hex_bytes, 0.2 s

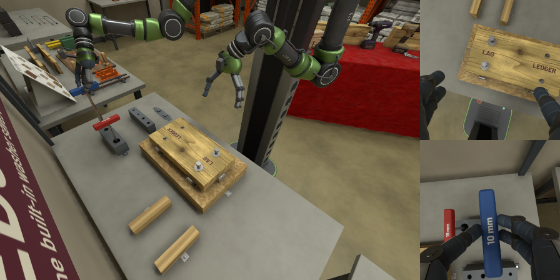R -510 426 688, -32 89 -32, -71 0 71, 18, tips 0 -18 145, 12 17 146, -12 17 146. L 47 386 565, -18 91 -37, -83 7 56, 120, tips 0 69 145, 12 -68 147, -12 -68 147. Base. Camera 1525, 1 73 68, 100 -2 0

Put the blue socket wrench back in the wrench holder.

782811923800800800FA48008008008008008008008008008008008008008008000C9800800800800800800800800800800800800
